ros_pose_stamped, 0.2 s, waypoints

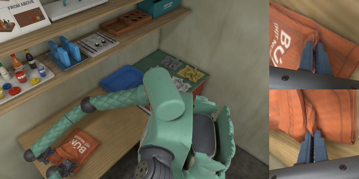R 848 -9 42, -21 -58 -79, 28 74 -61, 4. L 647 53 42, -23 -64 -74, 25 69 -67, 6. Base. Camera 94 573 1440, 15 -69 -71, -98 -21 0
right_pose: {position: {x: 0.8484, y: -0.0090, z: 0.0419}, orientation: {x: -0.169, y: -0.930, z: 0.320, w: 0.055}}
right_gripper: {position: 0.0040}
left_pose: {position: {x: 0.6468, y: 0.0529, z: 0.0423}, orientation: {x: -0.161, y: -0.918, z: 0.357, w: 0.061}}
left_gripper: {position: 0.0061}
base: {forward: 0.0000, left: 0.0000, turn_left: 0.000}

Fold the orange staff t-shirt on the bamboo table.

right_pose: {position: {x: 0.8462, y: -0.0141, z: 0.0457}, orientation: {x: -0.168, y: -0.931, z: 0.318, w: 0.056}}
right_gripper: {position: 0.0200}
left_pose: {position: {x: 0.6455, y: 0.0484, z: 0.0463}, orientation: {x: -0.162, y: -0.920, z: 0.353, w: 0.058}}
left_gripper: {position: 0.0201}
base: {forward: 0.0000, left: -0.0001, turn_left: -0.001}
